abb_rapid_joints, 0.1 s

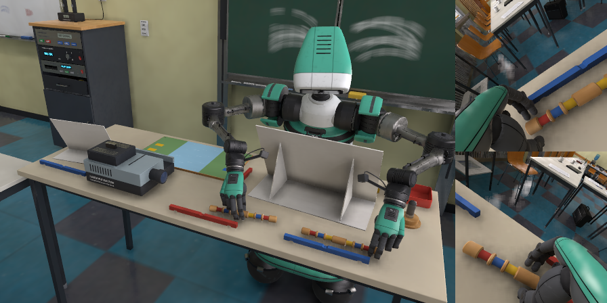R joints 108 41 -90 87 73 -53 46, 686 -109 6, -2 21 -98, 99 16 1, 34, tips 15 22 125, 24 71 125, 6 71 125, -10 40 66, -21 39 60. L joints 105 59 -86 85 75 -56 31, 686 313 7, 0 -8 -100, -100 0 0, 34, tips 15 -23 124, 24 -71 125, 6 -71 125, -10 -40 66, -22 -39 60. Torso joints 112. Base. Camera 1661 275 715, -83 -37 -42, -42 91 2
T_ROB_R: MoveAbsJ [107.6,41.5,-90.4,86.6,73.1,-52.8,45.8], vmax, fine, tool0;
T_ROB_R: g_MoveTo 34.1;
T_ROB_R: Set_thumb [15.0,22.0,124.6];
T_ROB_R: Set_index [23.7,71.4,125.2];
T_ROB_R: Set_middle [6.1,70.7,125.0];
T_ROB_R: Set_ring [-9.7,40.1,66.1];
T_ROB_R: Set_little [-21.5,39.0,59.6];
T_ROB_L: MoveAbsJ [105.5,59.4,-86.3,84.9,74.5,-56.3,30.8], vmax, fine, tool0;
T_ROB_L: g_MoveTo 33.5;
T_ROB_L: Set_thumb [15.1,-22.5,124.0];
T_ROB_L: Set_index [23.6,-71.3,125.1];
T_ROB_L: Set_middle [5.8,-70.8,125.3];
T_ROB_L: Set_ring [-10.1,-40.2,66.3];
T_ROB_L: Set_little [-21.6,-39.1,60.0];
Set_torso [112.0];
Set_base [0.0,0.0,0.0];

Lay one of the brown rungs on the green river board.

T_ROB_R: MoveAbsJ [107.6,41.5,-90.4,86.6,73.3,-53.0,45.7], vmax, fine, tool0;
T_ROB_R: g_MoveTo 34.5;
T_ROB_R: Set_thumb [15.2,22.1,124.6];
T_ROB_R: Set_index [23.6,71.5,125.2];
T_ROB_R: Set_middle [5.8,71.2,125.7];
T_ROB_R: Set_ring [-10.1,40.2,66.5];
T_ROB_R: Set_little [-21.2,39.0,60.2];
T_ROB_L: MoveAbsJ [105.3,59.2,-86.3,84.7,74.4,-56.0,30.9], vmax, fine, tool0;
T_ROB_L: g_MoveTo 33.2;
T_ROB_L: Set_thumb [15.2,-23.1,124.4];
T_ROB_L: Set_middle [5.8,-70.9,125.3];
T_ROB_L: Set_ring [-10.1,-40.3,66.3];
T_ROB_L: Set_little [-21.2,-39.7,59.8];
Set_base [0.0,0.1,0.0];
